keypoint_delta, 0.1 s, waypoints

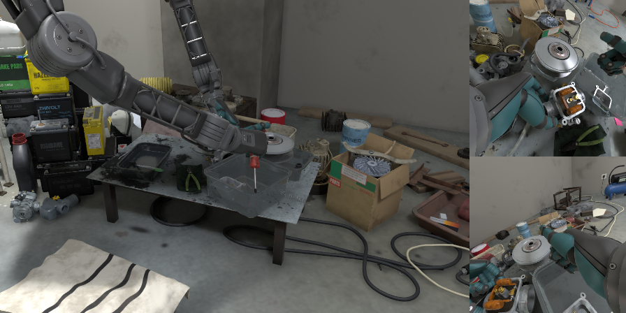R 50 540 1078, -2 71 70, 100 -3 6, 0, tips 67 94 80, 22 42 66, 5 43 66, -12 37 61. L -32 581 1190, -25 66 -71, -88 -46 -11, 25, tips 15 -19 125, 15 -74 125, 7 -43 74, -10 -40 66. Base. Camera 639, 1 46 89, 100 -2 0

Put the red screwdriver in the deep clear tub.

R503528500500502498500502498t497501500i501502496m500503497r500503497 L501500499496498500504502501t500501500i500501501m500500499r500500500 B500500500
